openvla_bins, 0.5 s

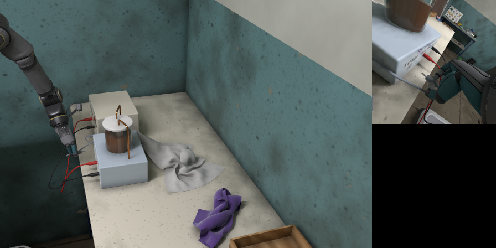R -382 108 1397, 19 81 56, 31 49 -81, 2, tips 16 28 90, 15 48 91, 6 38 53. Base. Camera 836, 4 -87 -50

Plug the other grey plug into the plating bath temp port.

131 129 130 128 127 129 0 128 126 129 128 129 129 128 128 128 128 128 128
